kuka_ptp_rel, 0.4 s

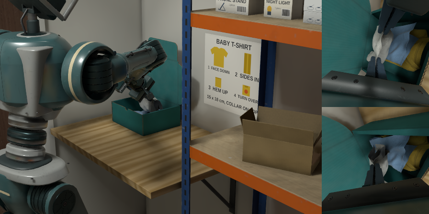R joints 92 -2 -124 62 -130 41 19, 668 47 134, 74 14 -65, -67 24 -71, 3. L joints 51 18 -35 62 51 -57 -96, 697 129 135, 58 -42 -70, -68 23 -70, 4. Torso joints 436. Base. Camera -936 -1166 754, 77 55 -31, 58 -81 -1

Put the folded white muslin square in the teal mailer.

R: PTP_REL {A1 -0.27, A2 0.32, A3 0.85, A4 -0.25, A5 4.21, A6 -0.47, A7 -3.00}
R: GRIP(0.9)
L: PTP_REL {A1 0.68, A2 -0.16, A3 -0.55, A4 -0.79, A5 0.19, A6 -2.74, A7 0.82}
L: GRIP(3.2)
